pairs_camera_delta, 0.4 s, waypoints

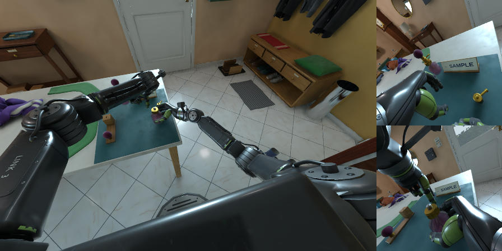R -172 -50 682, -88 44 19, -30 -82 49, 45, tips 15 15 124, 20 74 125, 4 75 125, -12 76 121, -28 71 109. L -241 -117 693, -5 55 83, 84 47 -26, 39, tips 15 -20 125, 24 -74 126, 6 -74 125, -10 -40 66, -21 -39 60. Base. Camera 568, 0 -58 -81

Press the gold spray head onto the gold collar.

R: position x=+0 y=+1 z=+1 rotation rx=-0.2 ry=+0.0 rz=+0.0 grip=-15 thumb thumb_x=+2 thumb_y=+43 thumb_z=-14 index index_x=+0 index_y=-22 index_z=-6 middle middle_x=+0 middle_y=-13 middle_z=-3 ring ring_x=+1 ring_y=-6 ring_z=+0 little little_x=+0 little_y=+0 little_z=+0 | L: position x=-4 y=-2 z=+5 rotation rx=+0.3 ry=-4.5 rz=-6.4 grip=-1 thumb thumb_x=+0 thumb_y=+0 thumb_z=+0 index index_x=+0 index_y=+0 index_z=+0 middle middle_x=+0 middle_y=-1 middle_z=+0 ring ring_x=+0 ring_y=+1 ring_z=-1 little little_x=+0 little_y=+0 little_z=+0 | base forward=+0 left=+0 turn_left=+0.0
